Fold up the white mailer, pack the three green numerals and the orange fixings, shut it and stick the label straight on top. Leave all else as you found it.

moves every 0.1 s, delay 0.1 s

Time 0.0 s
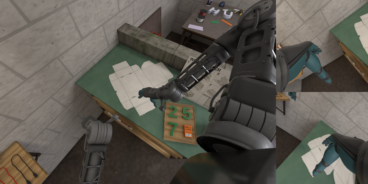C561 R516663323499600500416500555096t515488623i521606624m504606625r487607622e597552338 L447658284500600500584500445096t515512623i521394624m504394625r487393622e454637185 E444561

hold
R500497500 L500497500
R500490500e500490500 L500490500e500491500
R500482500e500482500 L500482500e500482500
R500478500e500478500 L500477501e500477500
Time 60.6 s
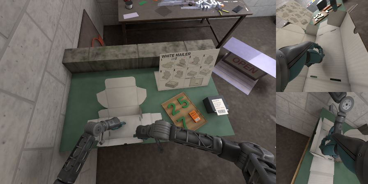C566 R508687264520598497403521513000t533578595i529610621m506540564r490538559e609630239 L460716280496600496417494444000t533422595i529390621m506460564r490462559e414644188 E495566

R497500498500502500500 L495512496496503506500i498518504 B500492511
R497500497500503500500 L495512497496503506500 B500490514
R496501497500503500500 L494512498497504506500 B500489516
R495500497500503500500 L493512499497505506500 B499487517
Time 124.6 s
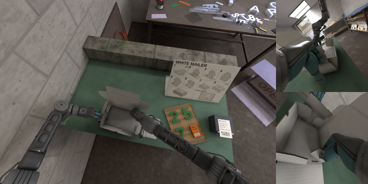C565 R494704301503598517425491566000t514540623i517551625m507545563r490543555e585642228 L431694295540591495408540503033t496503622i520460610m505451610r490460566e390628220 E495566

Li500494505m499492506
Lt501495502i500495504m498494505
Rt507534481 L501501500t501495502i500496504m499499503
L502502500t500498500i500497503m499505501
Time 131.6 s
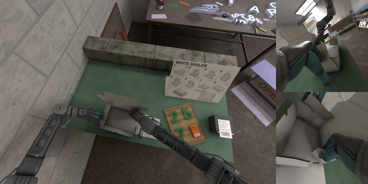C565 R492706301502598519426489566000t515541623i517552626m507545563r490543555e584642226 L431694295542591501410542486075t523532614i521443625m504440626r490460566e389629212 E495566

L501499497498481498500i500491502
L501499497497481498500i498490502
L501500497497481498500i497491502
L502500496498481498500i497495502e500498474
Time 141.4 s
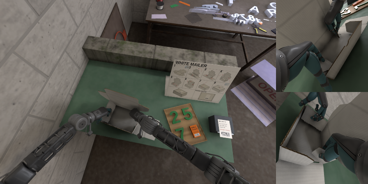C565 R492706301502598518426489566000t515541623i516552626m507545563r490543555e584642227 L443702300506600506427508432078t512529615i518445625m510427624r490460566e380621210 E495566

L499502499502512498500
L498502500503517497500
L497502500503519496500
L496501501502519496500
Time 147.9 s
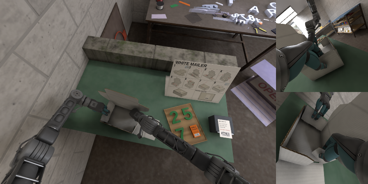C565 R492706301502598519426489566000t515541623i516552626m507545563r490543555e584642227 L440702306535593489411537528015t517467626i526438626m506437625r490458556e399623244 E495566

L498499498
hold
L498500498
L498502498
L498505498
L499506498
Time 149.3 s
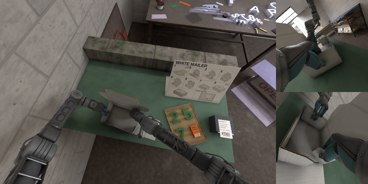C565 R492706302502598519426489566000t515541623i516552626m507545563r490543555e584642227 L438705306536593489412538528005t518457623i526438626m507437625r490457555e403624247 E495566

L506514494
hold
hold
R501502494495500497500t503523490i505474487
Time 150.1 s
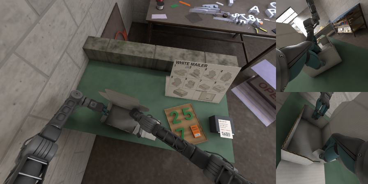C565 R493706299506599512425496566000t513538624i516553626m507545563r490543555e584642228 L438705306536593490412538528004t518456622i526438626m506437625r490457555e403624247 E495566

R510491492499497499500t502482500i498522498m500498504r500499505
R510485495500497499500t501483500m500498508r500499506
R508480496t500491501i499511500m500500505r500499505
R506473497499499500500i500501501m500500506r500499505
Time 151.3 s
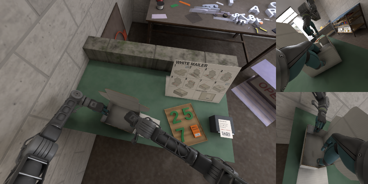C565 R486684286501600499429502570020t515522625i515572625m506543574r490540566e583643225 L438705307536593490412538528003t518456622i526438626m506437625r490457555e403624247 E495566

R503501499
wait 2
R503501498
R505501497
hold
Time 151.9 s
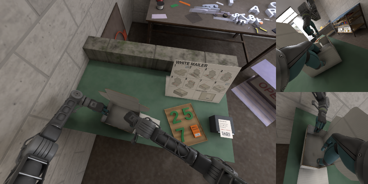C565 R486684286501600499429502570020t515522625i515572625m506543574r490540566e583643225 L438705307536593490412538528003t518456622i526438626m506437625r490457555e403624247 E495566

hold
R502501499
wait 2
Rt515506500i500508500m500502504r500500501
Rt540524493i501532497m499511532r500500518
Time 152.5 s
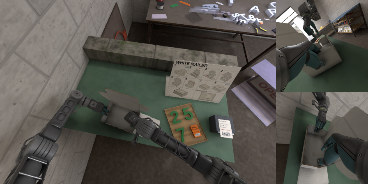C565 R487685286501600499429502570020t519524625i515574625m506543575r490540566e583643225 L438705307536593490412538528003t518456622i526438626m506437625r490457555e403624247 E495566

Rt550545477i504556484m497554551r497523546
Rt534558462i510556475m498598527r494574546
Rt500559456i509533480m500594491r493599511
Ri507512489r496575483
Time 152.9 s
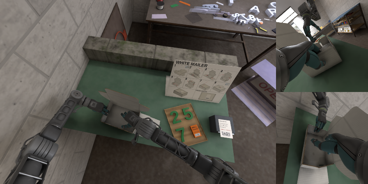C565 R487685286501600499429502570036t570586587i524637604m503636617r484611619e583643225 L438705307536593490412538528003t518456622i526438626m506437625r490457555e403624247 E495566

Rt491515488i503505494m501511492r499524488
Rt496502500i502499501m500490508r500502498
Rt496492510i502490509m500446522r501477514
Rt489485516i502476518m501404496r505425509
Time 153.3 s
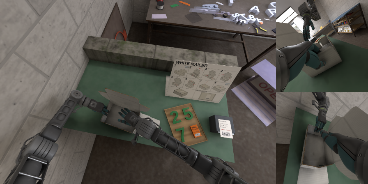C565 R487685286501600499429502570018t557600579i527637604m504629620r483631609e583643225 L438705307536593490412538528003t518456622i526438626m506437625r490457555e403624247 E495566

Rt480480515i502479515m501410453r507404469
Rt480484511i501482511m499451443r505434443
Rt486491504i500490505r502478452
Rt495497500
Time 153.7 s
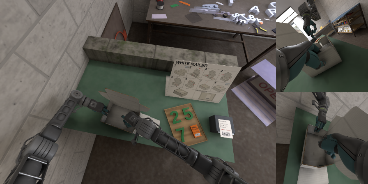C565 R487685286501600499429502570000t534580596i529612621m505539571r490537566e583643225 L438705307536593490412538528003t518456622i526438626m506437625r490457555e403624247 E495566

Rt498498500m501500494r500500494
R501503500499501499500t500499500m500501495r500501496
R496515507498502498500t500499500r500501497
R490527514497503497500m500501499
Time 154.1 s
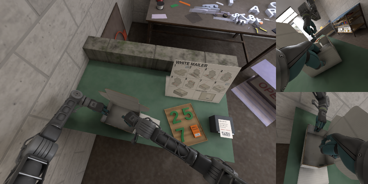C565 R486687287502600497430503571000t533578595i529610621m505540564r490537559e581643226 L438705307536593490412538528003t518456622i526438626m506437625r490457555e403624247 E495566

R488532515498503498500
R491530511498502498500
R497526506
R500523502500501499500
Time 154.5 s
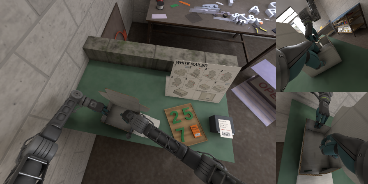C565 R481699293505600494432508573000t533578594i529610621m505540564r490538559e573644229 L438705307536593490412538528003t518456622i526438626m506437625r490457555e403624247 E495566

R502522499
R502521498
R503520499
R503519498
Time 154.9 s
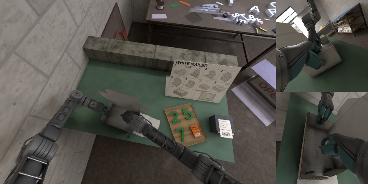C565 R481708293505600494433508574000t533578594i529610621m505540564r490538559e571644229 L438705307536593490412538528003t518456622i526439626m506437625r490457555e403624247 E495566

R503512498
hold
hold
hold
R503504499
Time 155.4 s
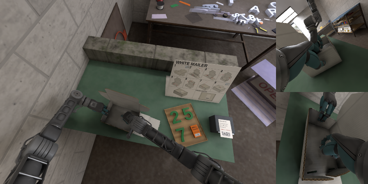C565 R481711293505600495433507574000t533578594i529610621m505540564r490538559e571644228 L438705307536593490412538528003t518456622i526439626m506437625r490457555e403624247 E495566

R503510499
R503513498
R503514497
R506514495
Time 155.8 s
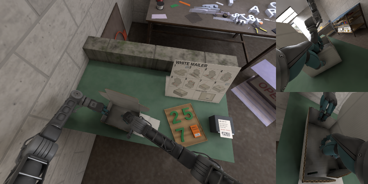C565 R480713293503600496432505574000t533578594i528608622m505540564r490538559e571645228 L438705307536593490412537528003t518456622i526439626m506437625r490457555e403624247 E495566

hold
R506510495
R506509495i501501500
hold
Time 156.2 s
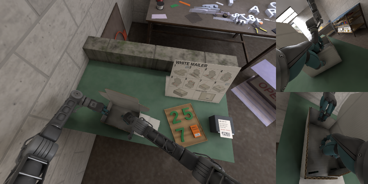C565 R481713292501600497432503574000t533578594i528611621m505540564r490538559e572645227 L438705307536593490412538528003t518456622i526439626m506437625r490457555e403624247 E495566

hold
Ri501498501
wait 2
Ri501497501 Lt501482492i501493500m501494500
Li501494500m501494499
R504510496 Li501494499m501494498
Ri502497501 Lm500498498
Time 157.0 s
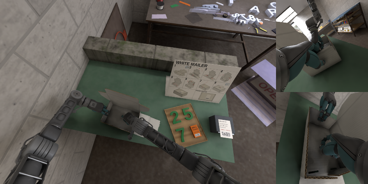C565 R481713293502600497433503574000t533578594i528611621m505540564r490538559e572645227 L437706307536593490411537527005t518451621i527432626m507431625r490457555e403624247 E495566

Li499503500m499503500
Li499506501m499507501
Ri502498501
hold
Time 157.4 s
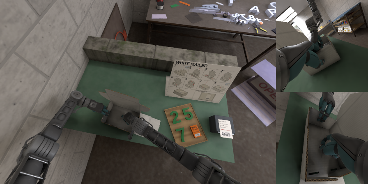C565 R481713293501600497433503574000t533578594i529610621m505540564r490538559e572645227 L437706306536593489411537527005t518449620i527429627m507429625r490457555e404624248 E495566

Li499509499
hold
hold
L508509494t498510504i496510498m499503499r500503511
L508512494t498506502i495512497m499505498r500502509
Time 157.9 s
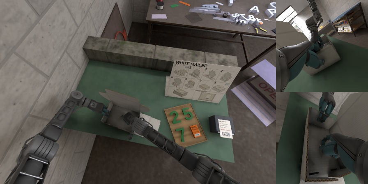C565 R481713293501600497433503574000t533578594i529610621m505540564r490538559e572645227 L437706306536593489411537527006t517451620i527430627m507430626r491459556e404624248 E495566

Ri502497502 L508515494t499502501i496513497m499507498r499499505
L508517494500502503500t500497498r499497502
L508519494500502505500t500497499r499498501
Ri502499500 L508519493499502506500r500498501
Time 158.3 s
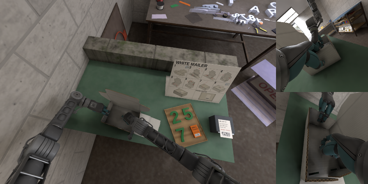C565 R481713293501600498433503574000t533578594i529610622m505540564r490538559e572645227 L438707307537593492411538527006t516453621i525433626m506432625r490461555e404624248 E495566

Ri502499500 L507518493499502506500
L507518493500502507500r500497503
L506519493500502507500r499497503
R504511496 L506519492500503506500
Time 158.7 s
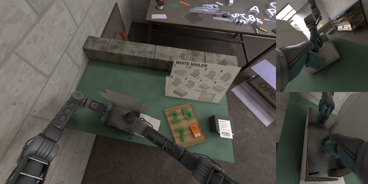C565 R481713293501600498433503574000t533578594i529610622m505540564r490538559e572645227 L438708307532594492410533527006t516454621i525433626m506432625r490460553e404624247 E495566

L506519492499503505500r499497503
L506520492
hold
hold
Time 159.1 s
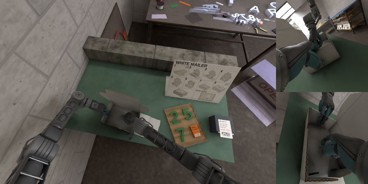C565 R481713293501600498433502574000t533578594i529610622m505540564r490538559e572645227 L438709307532595492409533527006t516454621i525432626m506432625r490459551e404624247 E495566

hold
Lt500499500i499506499m500502499r500499502
Ri502499500 L506517492t500499500i501500500m500501500r500501500
L506515492t500502500i500498500m500498500r500500501
R504510495i501499500 L505511492t500504500i500498500m500495500r500500501
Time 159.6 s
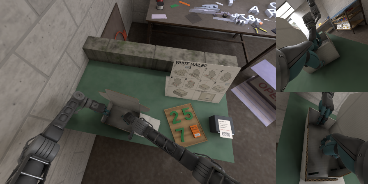C565 R481713293501600498433502574000t533578594i530610621m505540564r490538559e572645227 L438710307531595492409532527009t516455622i526428626m506432625r490459550e404624247 E495566

L505505492500502503500t500518501i499493499m500489500r500500505
L505498492t499524502i498492499r500500510
Ri500498501 L503483493500500503500t499519502m500498500r500499514
L501466497501497503500t499510501i498497500r500499513
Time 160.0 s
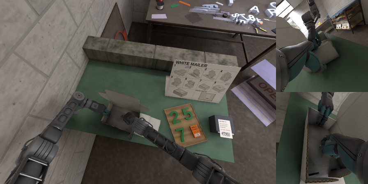C565 R481713292501600497433503574000t533578594i529609621m505540564r490538559e572645227 L437707305528595491408530526041t515477624i524419625m506422625r490461556e401624244 E495566

R503511497 L494461499501493505500t500504501i499502500r499496513
L483465499501489506500i500506500r499499507
L476468500501486506500t500501500r500500501
L473470501501484507500m501502500r500501498e468481476
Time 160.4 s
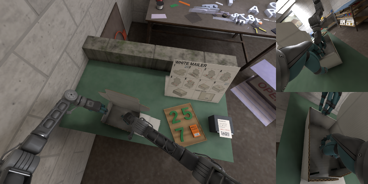C565 R481713292501600497432503574000t533578594i529611621m505540564r490538559e572645227 L432692306522598496403522513042t515481625i524423625m506424625r490459568e386620233 E495566

Ri500496501 L474472501500484507500e470478478
L476474501501485506500i500501500
Ri500496502 L485483500501490503500
Ri500496502 L494494499500496501500
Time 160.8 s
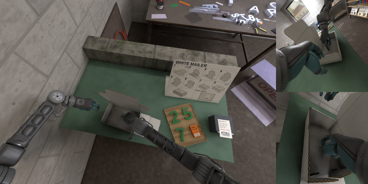C565 R481713292501600497432503574000t533578594i529611621m505540564r490538559e572645227 L422682306513599501401513493041t515481624i524425625m507425625r490459566e376612225 E495566

R503511497i500495502
Ri500495502
hold
hold
L499502500
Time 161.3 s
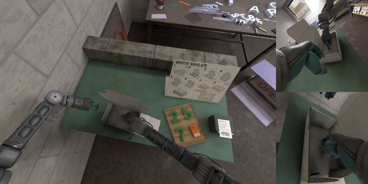C565 R481713292501600498432502574000t533578594i529611621m505540564r490538559e572645227 L423682307514599501401514493041t515481624i524425625m507425625r490459566e376612225 E495566

L499502501
Ri500495502
L500501500
hold
Ri500494502
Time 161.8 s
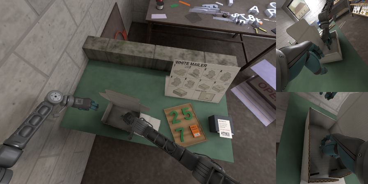C565 R481713292501600498432502574000t533578594i529611621m505540564r490538559e572645227 L422682307514599501401514493041t515481624i524425625m507425625r490459566e376612225 E495566

Lt503499500i500497500
Lt527486499i501484500m500489502r500501504
Lt548465487i502462494m499472502r499496527
Lt547446470i502448482m498440489r496459552
Lt521437457i502455477m498439478r494406532
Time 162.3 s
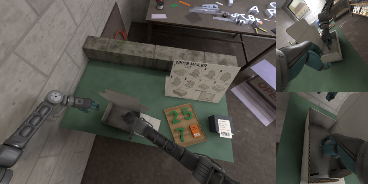C565 R481713292501600498432502574000t533578594i529610621m505540564r490538559e572645227 L422682307514599501401514493044t555458618i525396623m506403628r489459586e376612225 E495566

Ri499494503 Lt492449463i501472479m498463481r494405499
Lt485471479r496442478
Lt492491493i500499498m500495495r499489492
Lt497502504i501508508m500517512r501508507
